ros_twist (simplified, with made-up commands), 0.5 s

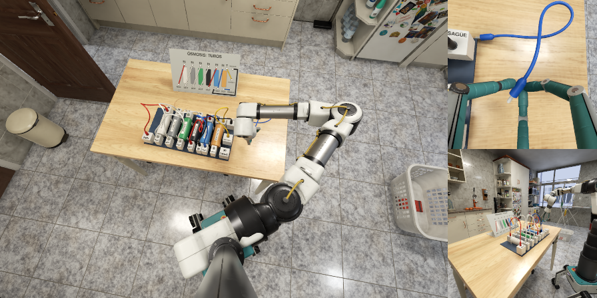R 403 -373 118, 19 -36 -91, -89 -45 -1, 8, tips 0 -17 199, 6 5 197, -5 4 197. Base. Camera 43 -36 1122, 32 -15 -93, -44 -90 0

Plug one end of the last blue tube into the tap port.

twist: {linear: {x: -0.016, y: 0.151, z: -0.002}, angular: {x: -0.66, y: -0.34, z: 0.09}}
gripper: {position: 0.000}
thumb: {thumb_x: 0.000, thumb_y: 0.000, thumb_z: 0.000}
index: {index_x: 0.003, index_y: 0.002, index_z: 0.001}
middle: {middle_x: 0.000, middle_y: 0.000, middle_z: 0.000}
cmd_vel: {linear: {x: 0.000, y: 0.000}, angular: {z: 0.000}}
